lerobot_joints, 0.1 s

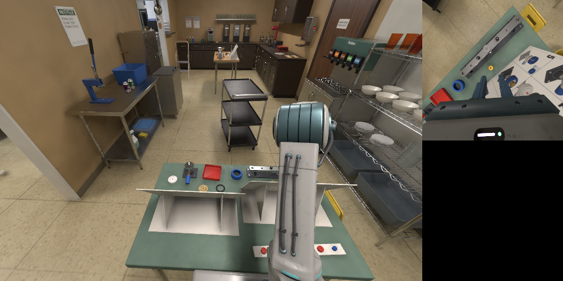R joints 0 36 -30 91 26 46 -1, 623 -206 240, 22 -6 -97, -60 -79 -8, 27. Torso joints 610. Base. Camera 10 155 795, 79 4 -61, 5 -100 0
{"j1.pos": -0.3, "j2.pos": 35.6, "j3.pos": -29.9, "j4.pos": 91.1, "j5.pos": 25.7, "j6.pos": 46.4, "j7.pos": -1.2, "grip.pos": 24, "t1.pos": 609.6, "forward.pos": 0.0, "left.pos": 0.0, "turn_left.pos": 0.0}

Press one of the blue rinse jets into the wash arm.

{"j1.pos": -3.1, "j2.pos": 31.3, "j3.pos": -35.2, "j4.pos": 94.0, "j5.pos": 23.3, "j6.pos": 50.8, "j7.pos": 8.2, "grip.pos": 24, "t1.pos": 609.6, "forward.pos": 0.0, "left.pos": 0.0, "turn_left.pos": 0.0}
